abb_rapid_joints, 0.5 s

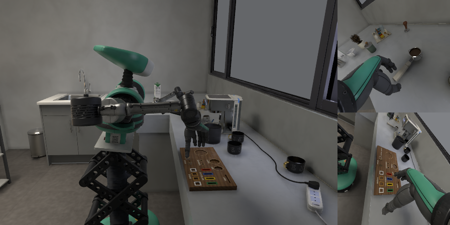R joints 70 116 -57 113 136 -74 -63, 329 -423 1042, 0 0 -100, 51 86 0, 96, tips 15 -12 123, 21 106 124, 4 106 125, -13 107 122, -28 104 102. L joints 16 53 13 106 25 -89 63, 506 526 947, 22 -6 -97, -48 -87 -6, 42, tips 15 -18 124, 24 -76 126, 6 -75 125, -10 -40 66, -21 -39 60. Torso joints 236. Base. Camera 155 -1202 1395, 10 96 -25, 99 -10 1
T_ROB_R: MoveAbsJ [69.7,116.1,-57.1,112.9,136.3,-73.9,-63.2], vmax, fine, tool0;
T_ROB_R: g_MoveTo 96.0;
T_ROB_R: Set_thumb [15.0,-12.1,123.1];
T_ROB_R: Set_index [21.1,105.7,124.2];
T_ROB_R: Set_middle [4.0,106.3,125.3];
T_ROB_R: Set_ring [-12.5,106.7,121.6];
T_ROB_R: Set_little [-28.1,104.4,102.2];
T_ROB_L: MoveAbsJ [15.6,52.8,13.4,105.9,25.2,-88.6,62.9], vmax, fine, tool0;
T_ROB_L: g_MoveTo 42.3;
T_ROB_L: Set_thumb [15.0,-18.0,124.4];
T_ROB_L: Set_index [23.8,-75.6,125.6];
T_ROB_L: Set_middle [5.8,-75.1,125.3];
T_ROB_L: Set_ring [-9.7,-39.9,66.3];
T_ROB_L: Set_little [-21.0,-39.3,59.8];
Set_torso [236.3];
Set_base [0.0,0.0,0.0];

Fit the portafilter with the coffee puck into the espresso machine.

T_ROB_R: Set_thumb [14.9,-12.0,123.1];
T_ROB_R: Set_index [21.1,105.6,124.2];
T_ROB_R: Set_ring [-12.6,106.7,121.6];
T_ROB_L: MoveAbsJ [30.6,46.6,1.3,90.8,11.5,-90.5,79.4], vmax, fine, tool0;
T_ROB_L: g_MoveTo 42.1;
T_ROB_L: Set_thumb [15.2,-17.8,124.3];
T_ROB_L: Set_index [23.7,-75.4,125.6];
T_ROB_L: Set_middle [5.8,-75.3,125.4];
T_ROB_L: Set_ring [-9.9,-40.1,66.2];
T_ROB_L: Set_little [-21.4,-39.2,60.0];
Set_base [0.0,0.1,0.0];
